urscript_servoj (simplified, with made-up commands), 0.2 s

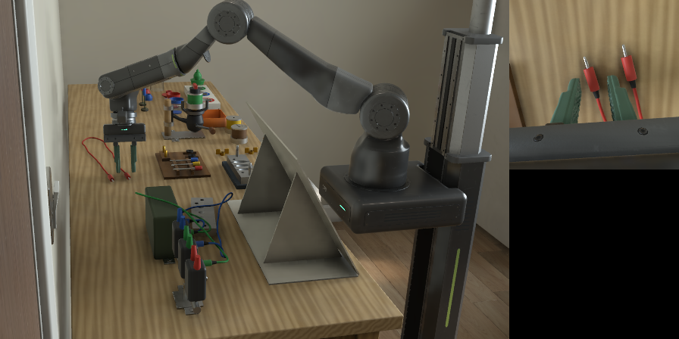R joints 25 70 43 14 73 -118, 668 -294 27, 1 24 -97, 100 -3 0, 29. Torso joints 521. Base. Camera 787 1460 692, -25 -90 -36, -97 25 4
servoj([0.4301, 1.2234, 0.7471, 0.2357, 1.2746, -2.0510])
rq_move(187)
set_torso([0.521])
set_base([0.000, 0.000, 0.0000])

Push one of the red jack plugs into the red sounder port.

servoj([0.4277, 1.2359, 0.7547, 0.2373, 1.2527, -2.0533])
set_base([0.000, 0.000, -0.0003])
